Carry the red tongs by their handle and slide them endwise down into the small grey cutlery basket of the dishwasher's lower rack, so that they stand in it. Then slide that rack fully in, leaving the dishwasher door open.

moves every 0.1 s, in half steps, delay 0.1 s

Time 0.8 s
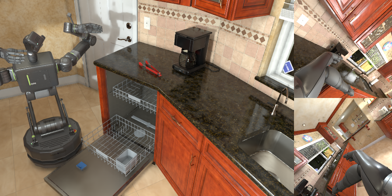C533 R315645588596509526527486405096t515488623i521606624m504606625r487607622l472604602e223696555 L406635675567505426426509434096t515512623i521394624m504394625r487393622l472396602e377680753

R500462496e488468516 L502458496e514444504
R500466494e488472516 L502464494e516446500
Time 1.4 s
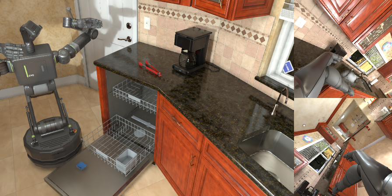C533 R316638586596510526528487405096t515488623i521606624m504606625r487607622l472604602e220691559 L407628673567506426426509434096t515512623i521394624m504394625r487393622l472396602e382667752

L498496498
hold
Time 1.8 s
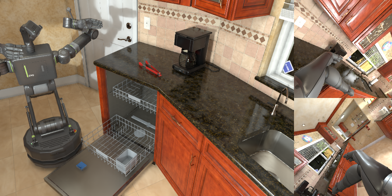C533 R316638586596510526527487405096t515488623i521606624m504606625r487607622l472604602e220690559 L407627673567506426426509434096t515512623i521394624m504394625r487393622l472396602e382667752

L540522505514502508500t500490501i500510501m500511500r500511500l500508504e500526510
L566540507522504514500t500489501i500512501m500512500r500512500l500509504e518548506
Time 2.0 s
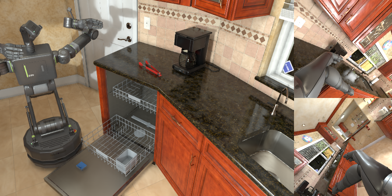C533 R316638586596510526527487405096t515488623i521606624m504606625r487607622l472604602e220690559 L410630674566511426425510435092t515507624i521400625m504399625r488399622l472399604e382670753

L582554510528506517500t500487500i500512500m500512500r500512500l501508504e532564497
L590562510532506519500t500488500i500511500m500512500r500512500l501506503e530564495
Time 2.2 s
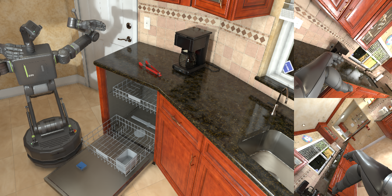C533 R316638586596510526527487405096t515488623i521606624m504606625r487607622l472604602e220691559 L419636675563522426423511437077t515499624i521408626m504407625r488407622l472405607e386676753

L592564508534508517500t500488500i500511500m500512500r500512500l500510502e512552504
L592564508532508515500t500489500i500505500m500504500r500506500
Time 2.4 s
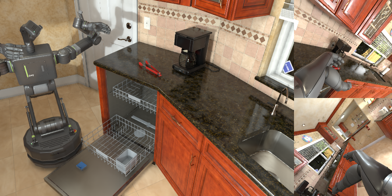C533 R316638586596510526527487405096t515488623i521606624m504606625r487607622l472604602e220691559 L428643675559535427420513441062t515492624i521415626m504415625r488415622l473410609e388682753

L590562510532508513500t500499500i500501500m500501500r500501500l500502500
L590562508532506513500t500496500i500503500m500502500r500501500l500502500
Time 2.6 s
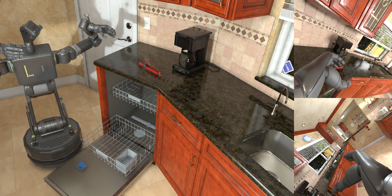C533 R316638586596510526527487405096t515488623i521606624m504606625r487607622l472604602e220690559 L438650676555546430418516446055t515487624i521417626m504416625r488417622l472414609e387685754

L592562506534504513500t501483498i500511499m500507499
L594564504534504513500t500497500i500502500m500501500
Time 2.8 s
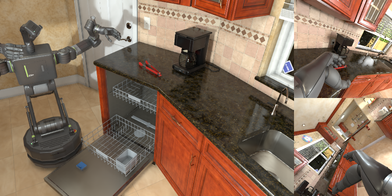C533 R316638586596510526527487405096t515488623i521606624m504606625r487607622l472604602e220690559 L447657677551556435416518449048t515483624i521421625m504419625r488417622l472416609e386685755

L594564502534504513500t500505500i500497500m500499500
L592562500534504513500m500498500
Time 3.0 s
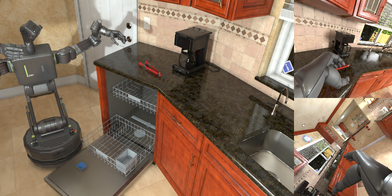C533 R316638586596510526527487405096t515488623i521606624m504606625r487607622l472604602e220690559 L457664678547566441414519453048t515482624i521421625m504419625r488418622l472416609e388684753

L592560500534502513500i500498500
L594560500536500513500
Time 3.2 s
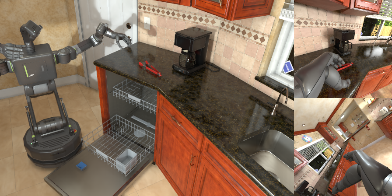C533 R316638586596510526527487405096t515488623i521606624m504606625r487607622l472604602e220690559 L466671678542575449412520457054t515487624i521419625m504419625r488418622l472416609e391683750

L594560498536500515500
L594562498536500515500
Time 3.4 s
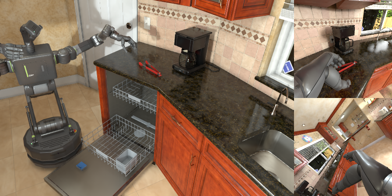C533 R316638586596510526527487405096t515488623i521606624m504606625r487607622l472604602e220690559 L476678678538583459411521460054t515487624i521419625m504419625r488418622l472416609e396683745

L594560498536498515500
L594560500536496513500
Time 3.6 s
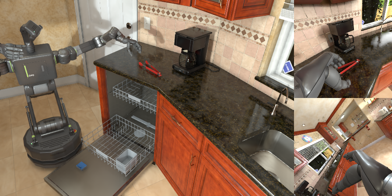C533 R316638586596510526527487405096t515488623i521606624m504606625r487607622l472604602e220690559 L485685678533590470409521463054t515487624i521419625m504419625r488418622l472416609e403685738

L592564502536494513500
L592568508538494513500
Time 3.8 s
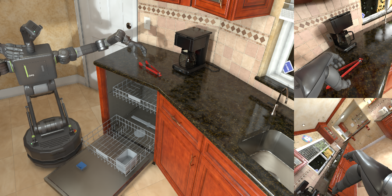C533 R316638586596510526527487405096t515488623i521606624m504606625r487607622l472604602e220690559 L495691679529594482409521464054t515487624i521419625m504419625r488418622l472416609e410691727

L588570508538492511500
L578560508534492507500
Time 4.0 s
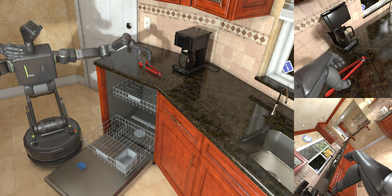C533 R317638586596510526527487405096t515488623i521606624m504606625r487607622l472604602e220691559 L504699680524597495408521466054t515487624i521419625m504419625r488418622l472416609e415699713

L564544511530494503500
L546530511522496500500
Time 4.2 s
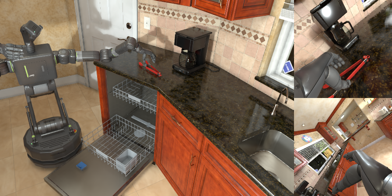C533 R317638585596510526527487405096t515488623i521606624m504606625r487607622l472604602e220691559 L511704681522597506409522466054t515487624i521419625m504419625r488418622l472416609e417701704

L532520509516496498500
L516510508510496498500
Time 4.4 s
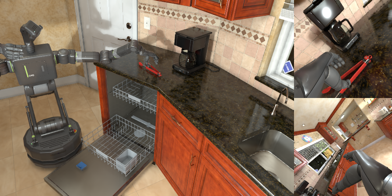C533 R316638586596510526527487405096t515488623i521606624m504606625r487607622l472604602e220690559 L515707682522597512409525467054t515487624i521419625m504419625r488418622l472416609e418701700

hold
hold
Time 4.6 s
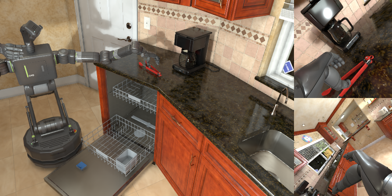C533 R316638586596510526527487405096t515488623i521606624m504606625r487607622l472604602e220690559 L516708683522597514409525466054t515487624i521419625m504419625r488418622l472416609e418700699

L498496500
hold
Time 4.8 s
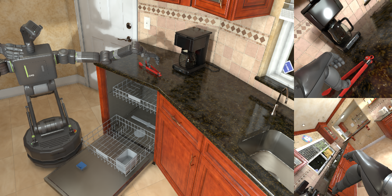C533 R316638586596510526527487405096t515488623i521606624m504606625r487607622l472604602e220690559 L516707683522596514409526466054t515487624i521419625m504419625r488418622l472416609e418700699

hold
L498498500
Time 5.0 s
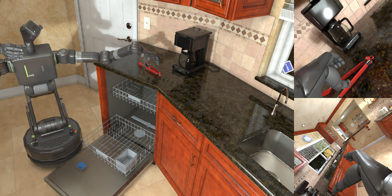C533 R316638586596510526527487405096t515488623i521606624m504606625r487607622l472604602e220690559 L516708682522596514409526466054t515487624i521419625m504419625r488418622l472416609e418700699

L498502498500498504500
L498506496500494506500
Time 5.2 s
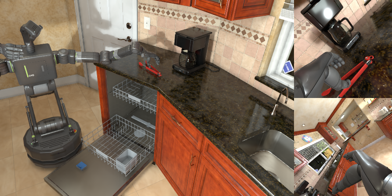C533 R316638586596510526527487405096t515488623i521606624m504606625r487607622l472604602e220690559 L516708682521597514409525466054t515487624i521419625m504419625r488418622l472416609e418700698

L498506492500494506500
L500506492500496504500
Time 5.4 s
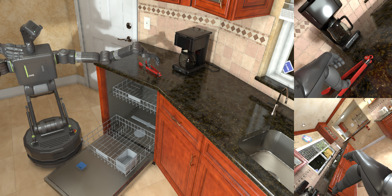C533 R317638586596510526527487405096t515488623i521606624m504606625r487607622l472604602e220691559 L516709681519597515410523464054t515487624i521419625m504419625r488418622l472416609e418699695

L500506496500496504500
L498508496500496504500
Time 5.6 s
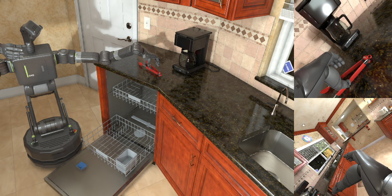C533 R317638585596510526527487405096t515488623i521606624m504606625r487607622l472604602e220690559 L516710681517597515410521463054t515487624i521419625m504419625r488418622l472416609e418699693

L498508496500496504500
L498506496t500497500i500503500m500502500r500503500l500503500
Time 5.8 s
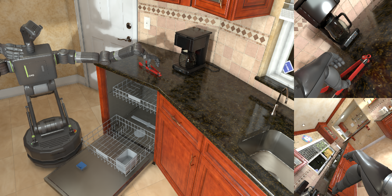C533 R316638586596510526527487405096t515488623i521606624m504606625r487607622l472604602e220690559 L516711681515598515410520461054t515487624i521419625m504419625r488418622l472416609e418698691

L496506498t500495500i500502500m500501500
L496508500t500486499i500507500m500503500
